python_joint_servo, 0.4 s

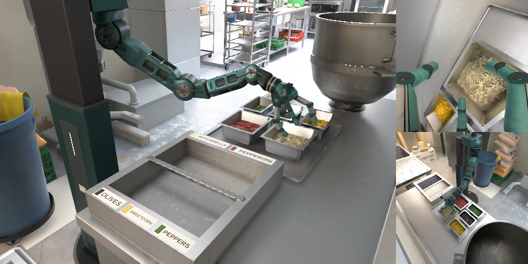R joints 65 49 62 -36 -44 -146, 308 -679 971, 0 -57 -82, 0 82 -57, 104, tips 0 -61 152, 52 30 152, -52 30 152. Torso joints 618. Base. Camera -674 -988 1446, 70 54 -46, 61 -79 -1
arm.servo_j([1.137, 0.863, 1.081, -0.622, -0.762, -2.542])
arm.gripper.move(0.104)
arm.move_thumb(0.000, -0.061, 0.152)
arm.move_index(0.052, 0.030, 0.152)
arm.move_middle(-0.052, 0.030, 0.152)
torso.move(0.618)
base.move(0.000, 0.000, 0.000)

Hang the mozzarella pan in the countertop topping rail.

arm.servo_j([1.135, 0.864, 1.074, -0.630, -0.757, -2.535])
arm.gripper.move(0.106)
arm.move_index(0.053, 0.031, 0.152)
arm.move_middle(-0.053, 0.031, 0.152)
